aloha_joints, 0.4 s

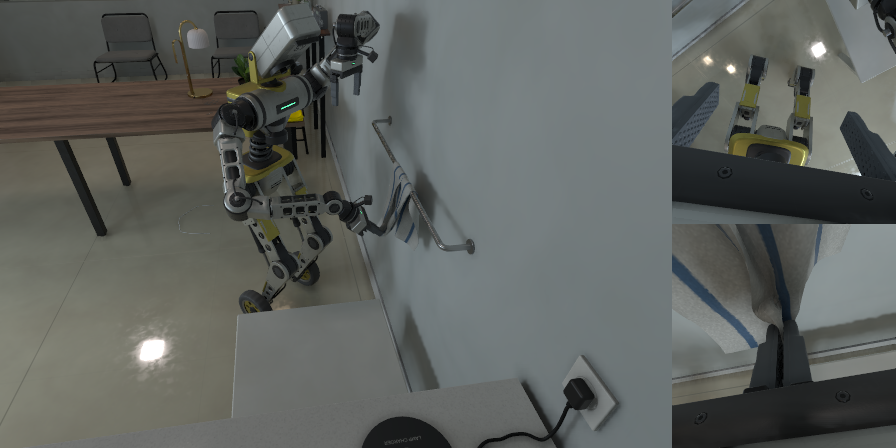R joints 47 36 -63 91 -126 39 3, 560 -70 810, 54 54 -64, 71 -71 0, 2. L joints 141 18 -100 89 -42 98 -109, 340 35 1199, 0 0 -100, 0 -100 0, 110. Torso joints 374. Camera 1075 -1017 1658, -47 64 -61, 80 59 0
[2.467, 0.319, -1.738, 1.558, -0.726, 1.717, -1.910, 1.00, 0.812, 0.624, -1.097, 1.587, -2.201, 0.683, 0.051, 0.02, 0.374]

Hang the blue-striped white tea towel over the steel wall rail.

[2.467, 0.319, -1.738, 1.559, -0.726, 1.717, -1.909, 1.00, 0.775, 0.703, -1.083, 1.676, -2.205, 0.678, 0.068, 0.58, 0.374]
